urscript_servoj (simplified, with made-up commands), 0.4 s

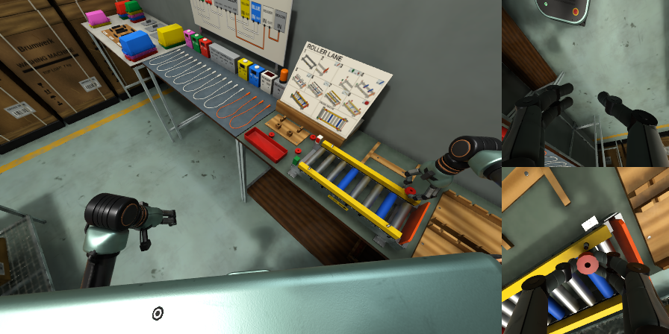R joints -9 72 80 73 -78 161, 382 -622 118, -1 0 -100, -99 -17 1, 20, tips 0 -17 145, 12 19 146, -12 19 146. L joints -19 19 140 17 -107 -66, 331 269 130, 21 0 -98, -15 99 -3, 36, tips 0 27 145, 12 -26 146, -12 -26 147. Torso joints 891. Base. Camera 123 -8 731, 56 -4 -83, -8 -100 0
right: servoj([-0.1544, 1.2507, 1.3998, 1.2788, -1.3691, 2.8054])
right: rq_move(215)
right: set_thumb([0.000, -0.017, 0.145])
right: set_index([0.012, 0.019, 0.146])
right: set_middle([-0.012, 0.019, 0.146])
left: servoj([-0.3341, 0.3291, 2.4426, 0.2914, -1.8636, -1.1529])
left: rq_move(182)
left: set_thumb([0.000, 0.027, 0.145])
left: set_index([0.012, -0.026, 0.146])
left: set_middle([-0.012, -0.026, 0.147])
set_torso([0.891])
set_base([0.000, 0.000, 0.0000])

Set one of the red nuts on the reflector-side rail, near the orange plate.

right: servoj([-0.0949, 1.2107, 1.3379, 1.2385, -1.4013, 2.7498])
right: rq_move(245)
right: set_thumb([0.000, 0.014, 0.128])
right: set_index([0.012, -0.009, 0.133])
right: set_middle([-0.012, -0.009, 0.133])
left: servoj([-0.3337, 0.3280, 2.4424, 0.2905, -1.8642, -1.1538])
set_base([0.000, 0.000, 0.0002])
